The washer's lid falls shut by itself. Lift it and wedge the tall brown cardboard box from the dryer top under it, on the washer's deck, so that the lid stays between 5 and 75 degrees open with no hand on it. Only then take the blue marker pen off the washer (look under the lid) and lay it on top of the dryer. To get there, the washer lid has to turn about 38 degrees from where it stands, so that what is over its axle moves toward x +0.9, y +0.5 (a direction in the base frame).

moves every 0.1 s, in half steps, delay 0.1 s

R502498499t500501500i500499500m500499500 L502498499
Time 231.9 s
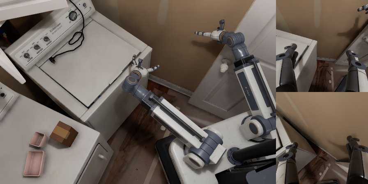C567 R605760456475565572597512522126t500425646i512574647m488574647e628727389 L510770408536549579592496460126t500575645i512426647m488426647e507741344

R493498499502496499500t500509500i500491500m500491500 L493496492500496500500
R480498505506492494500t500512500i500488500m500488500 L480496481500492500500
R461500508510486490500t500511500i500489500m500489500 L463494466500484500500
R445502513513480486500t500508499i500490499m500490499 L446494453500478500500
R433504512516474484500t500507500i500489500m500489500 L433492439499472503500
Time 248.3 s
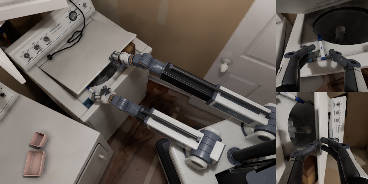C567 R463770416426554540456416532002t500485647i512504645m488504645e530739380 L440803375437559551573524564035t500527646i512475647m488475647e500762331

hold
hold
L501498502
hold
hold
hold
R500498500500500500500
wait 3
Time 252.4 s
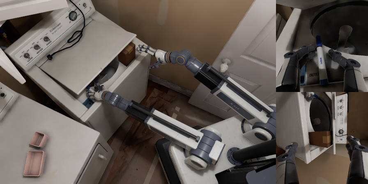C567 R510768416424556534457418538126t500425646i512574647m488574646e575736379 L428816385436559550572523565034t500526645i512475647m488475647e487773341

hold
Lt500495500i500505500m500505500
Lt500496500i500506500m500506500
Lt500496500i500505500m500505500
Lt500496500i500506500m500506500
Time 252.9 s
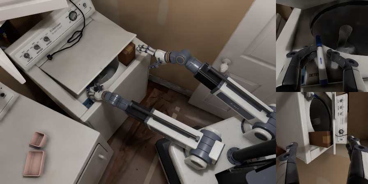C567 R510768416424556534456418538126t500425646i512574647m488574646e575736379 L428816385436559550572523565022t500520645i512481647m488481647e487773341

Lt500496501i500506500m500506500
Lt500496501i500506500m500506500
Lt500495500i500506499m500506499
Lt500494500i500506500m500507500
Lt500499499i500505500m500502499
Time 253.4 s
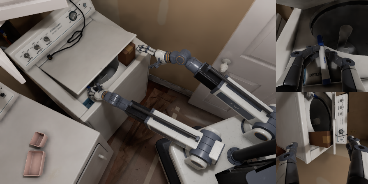C567 R510768416424556534456418538126t500425646i512574647m488574646e575736379 L427816385436559549572524565011t500515646i512488647m488486648e487773341

Li500505500
Lt500497499i500501500m500505498
Lt500488496i500505497m500511496
Lt500480492i500511495m500516494
Lt500477489i500516492m500520492
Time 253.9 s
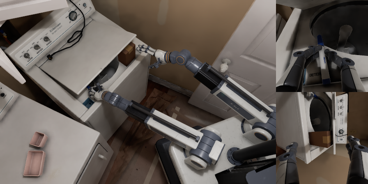C567 R510768416424556534456418538126t500425646i512574647m488574646e575736379 L428816385436559550572524565007t500514646i512492647m488486647e487773341

L502496499i500515493m500521491
L502484499t500485492i500506496m500520491
L499474498t500484492i500504498m500523490
L502466499t500490495i500499500m500518492
L502470499t500494498i500497502m500515495
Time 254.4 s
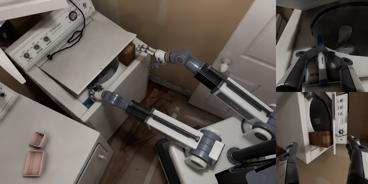C567 R510768416424556534456418538126t500425646i512574647m488574646e575736379 L427814385436559549572523565000t500510645i512502642m488485648e487771341

L502480499m500515494
Lt500493497
hold
hold
hold
hold
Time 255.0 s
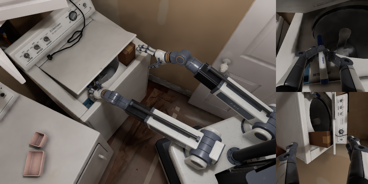C567 R510768416424556534456418538126t500425646i512574647m488574646e575736379 L427810385436559549572523565002t500511645i512499644m488485648e487768341

L503496498
hold
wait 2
L496494481
L491490459
L482486432
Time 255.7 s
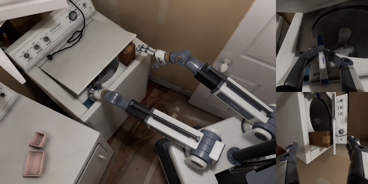C567 R510768416424556534456418538126t500425646i512574647m488574646e575736379 L427810383436559549572523565002t500511645i512499644m488485648e487768340

L476486413500498500500
L468486399500496500500
L465486393500492500500
L462488393498490501500
L461490394498486501500
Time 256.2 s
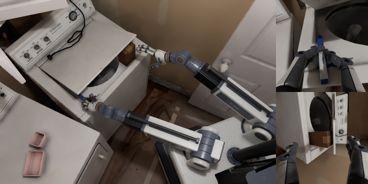C567 R510768416424556534456418538126t500425646i512574647m488574646e575736379 L420807361435559548570523567002t500511645i512499644m488486648e483766323

L458492393500484500500
L458494393500484500500
L456494394500484500500
L457494396498482501500
L460496401498484501500
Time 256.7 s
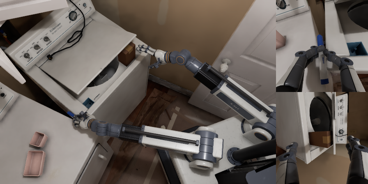C567 R510768416424556534456418538126t500425646i512574647m488574646e575736379 L408806331429559538560523576002t500511645i512499644m488486648e475765302

L465502409500486500500t500491496i500500499m500515494
L471512429500490500500t500492497i500499500m500514495
L480520449500494500500m500514494
L489522467
L495518480499498503500
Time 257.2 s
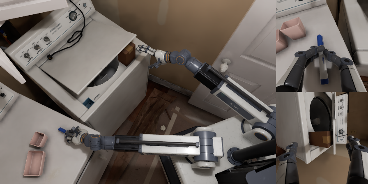C567 R510768416424556534456418538126t500425646i512574647m488574646e575736379 L400808313426559532553523581002t500511645i512499643m488486648e470767292

L500510491
L503502496500498500500
hold
hold
hold
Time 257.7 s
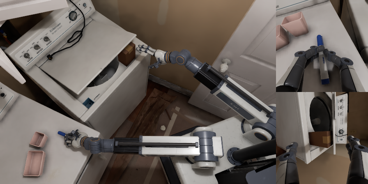C567 R510768416424556534456418538126t500425646i512574647m488574646e575736379 L399811310425559531552524582002t500512646i512499644m488486648e470770290

hold
hold
hold
L503496501
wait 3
Lt500496498m500507497
Lt500501500m500501500
Lt500502500i500498500m500499500
Lt500503500i500497500m500497500
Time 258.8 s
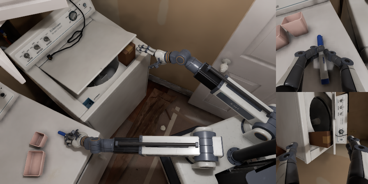C567 R510768416424556534456418538126t500425646i512574647m488574646e575736379 L400811311425559531552524582005t500513646i512498644m488485648e470769291

Lt500503499i500495500m500496499
Lt500507499i500488501m500493499
Lt500508500i500484502
Li500486502
Li500490502m500499500
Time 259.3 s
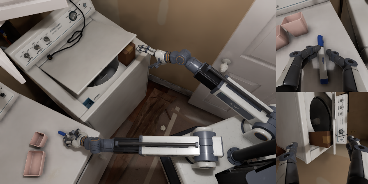C567 R510768416424556534456418538126t500425646i512574647m488574646e575736379 L400811311425559531552524582021t500521645i512486645m488478647e470769291

hold
L506486499
L515472494
L527454487
L539442476502498499500
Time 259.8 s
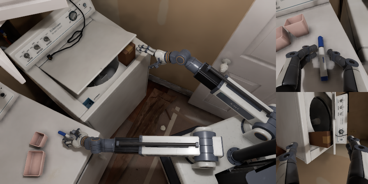C567 R510768416424556534456418538126t500425646i512574647m488574646e575736379 L401808310425559531552524582027t500523646i512479646m488478647e471768290

L552434462505492497500t500508500i500491501m500492500
L564434446510486494500t500517500i500483501m500484500
L567436439511482491500t500524500i500476500m500476500
L565442440509482492500t500527500i500473500m500473500
L554452449508484493500t500526499i500471499m500472499
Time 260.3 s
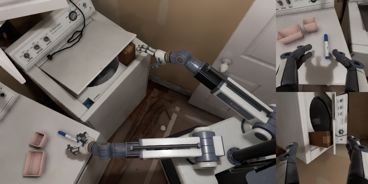C567 R510768416424556534456418538126t500425646i512574647m488574646e575736379 L417791297425561526543515589071t500545646i512457647m488457648e488752282

L540464461507488496500t500528499i500476500m500471499
L523476476t500520500i500481500m500482500
L510488490502498499500t500513500i500486499m500486499
Lt500505500
Lt500503499
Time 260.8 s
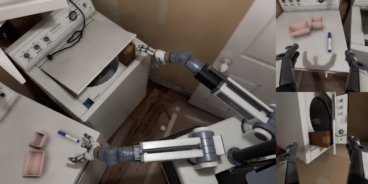C567 R510768416424556534456418538126t500425646i512574647m488574646e575736379 L422786291425561524538511592126t500573646i512429647m488428647e493748278

Lt500502500
Li500499500
hold
hold
hold
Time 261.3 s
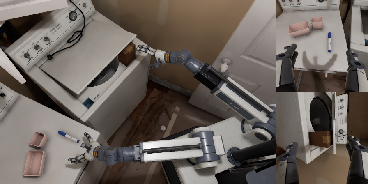C567 R510768416424556534456418538126t500425646i512574647m488574646e575736379 L422786291425562524538511592126t500575646i512426646m488426646e493748278

hold
hold
hold
hold
hold
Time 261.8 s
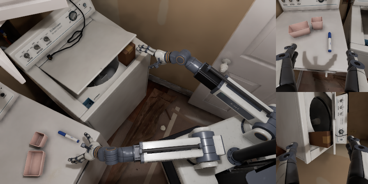C567 R510768416424556534456418538126t500425646i512574647m488574646e575736379 L422786291425562524538511592126t500575646i512426646m488426646e493748278

done
